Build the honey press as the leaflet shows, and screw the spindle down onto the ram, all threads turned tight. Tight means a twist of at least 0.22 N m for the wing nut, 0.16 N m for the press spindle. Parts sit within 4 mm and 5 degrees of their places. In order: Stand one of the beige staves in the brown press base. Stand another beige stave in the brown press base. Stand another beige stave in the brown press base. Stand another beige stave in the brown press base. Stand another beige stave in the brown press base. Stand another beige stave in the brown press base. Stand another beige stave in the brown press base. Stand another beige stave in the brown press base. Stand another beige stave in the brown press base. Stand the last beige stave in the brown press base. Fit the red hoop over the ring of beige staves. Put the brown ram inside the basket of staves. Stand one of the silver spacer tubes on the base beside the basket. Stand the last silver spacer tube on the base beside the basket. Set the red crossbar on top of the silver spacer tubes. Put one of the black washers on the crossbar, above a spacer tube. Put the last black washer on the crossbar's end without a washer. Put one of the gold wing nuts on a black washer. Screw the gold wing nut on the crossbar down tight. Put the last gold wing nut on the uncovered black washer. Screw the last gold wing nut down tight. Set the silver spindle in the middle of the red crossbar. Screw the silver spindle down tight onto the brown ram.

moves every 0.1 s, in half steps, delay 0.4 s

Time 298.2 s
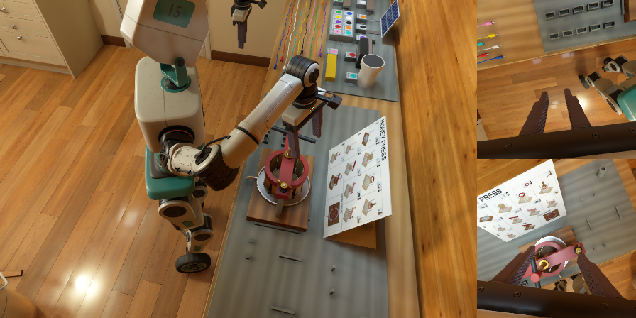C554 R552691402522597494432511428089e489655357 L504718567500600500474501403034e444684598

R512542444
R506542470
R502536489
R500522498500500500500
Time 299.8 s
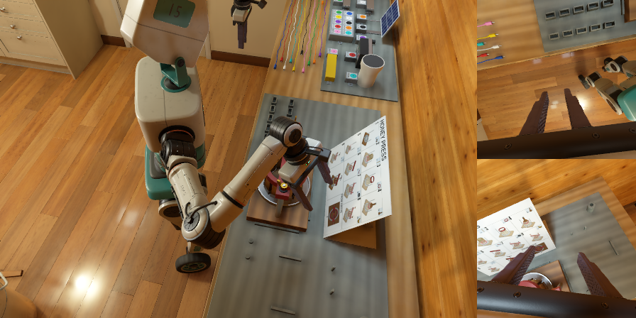C554 R560707372545588486436521426089e481682336 L504718567500600501474501403034e444684598

hold
hold
hold
hold
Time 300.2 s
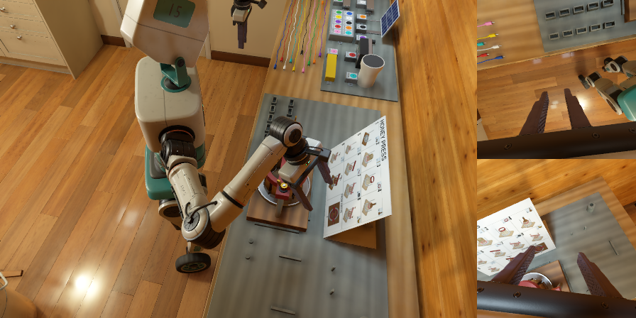C554 R560707372545588486436521426089e481682336 L504718567500600501474501403034e444684598

done
